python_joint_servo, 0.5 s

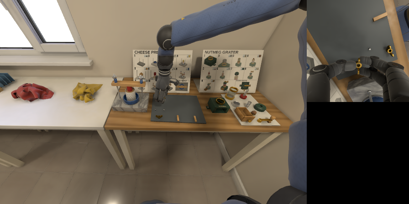R joints 123 31 -120 119 -66 18 29, 667 -126 881, 1 0 -100, -82 58 0, 4, tips 0 -15 158, 15 12 160, -15 12 160. Torso joints 528. Base. Head -6 42. Camera 139 -13 1349, 73 -8 -68, -11 -99 0
arm.servo_j([2.147, 0.542, -2.101, 2.069, -1.155, 0.317, 0.512])
arm.gripper.move(0.004)
arm.move_thumb(0.000, -0.015, 0.158)
arm.move_index(0.015, 0.012, 0.160)
arm.move_middle(-0.015, 0.012, 0.160)
torso.move(0.528)
base.move(0.000, 0.000, 0.000)
head.move(-0.106, 0.738)

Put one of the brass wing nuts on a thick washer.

arm.servo_j([2.293, 0.518, -2.039, 2.010, -1.241, 0.513, 0.415])
arm.gripper.move(0.000)
arm.move_thumb(0.000, -0.008, 0.154)
arm.move_index(0.015, 0.005, 0.157)
arm.move_middle(-0.015, 0.005, 0.156)
torso.move(0.526)
